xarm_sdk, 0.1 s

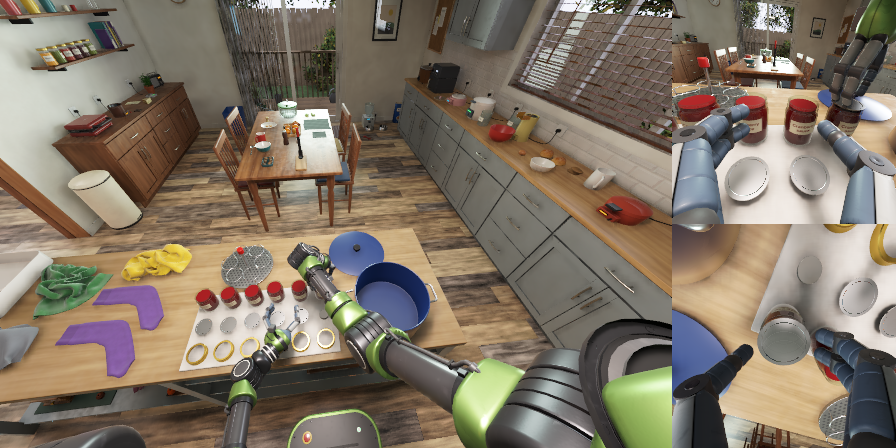R 609 -3 994, -1 1 -100, -52 85 1, 68, tips 0 -43 145, 12 42 147, -12 41 147. L 503 148 991, 98 -12 -13, -12 -99 0, 75, tips 0 47 146, 12 -46 147, -12 -46 147. Base. Camera 114 -8 1834, 70 -8 -71, -11 -99 0
right.set_servo_cartesian([608.9, -3.1, 993.9, 179.5, -0.1, -148.7])
right.set_gripper_position(457)
right.move_thumb(0.0, -43.1, 145.2)
right.move_index(11.5, 42.4, 147.0)
right.move_middle(-11.5, 41.3, 146.9)
left.set_servo_cartesian([503.1, 148.4, 990.9, -179.8, -82.3, -6.9])
left.set_gripper_position(507)
left.move_thumb(0.0, 46.5, 145.8)
left.move_index(11.5, -45.7, 146.7)
left.move_middle(-11.5, -46.0, 146.6)
base.move(0.0, 0.0, 0.0)

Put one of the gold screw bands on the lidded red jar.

right.set_servo_cartesian([596.8, -3.4, 1011.7, 179.5, -0.1, -143.9])
right.set_gripper_position(554)
right.move_thumb(0.0, -50.2, 145.2)
right.move_index(11.5, 48.8, 147.0)
right.move_middle(-11.5, 48.7, 146.9)
left.set_servo_cartesian([502.9, 148.4, 991.0, -179.5, -82.3, -7.1])
left.set_gripper_position(509)
left.move_thumb(0.0, 47.1, 145.9)
left.move_index(11.5, -46.0, 147.1)
left.move_middle(-11.5, -45.6, 147.0)
base.move(0.1, -0.1, 0.0)
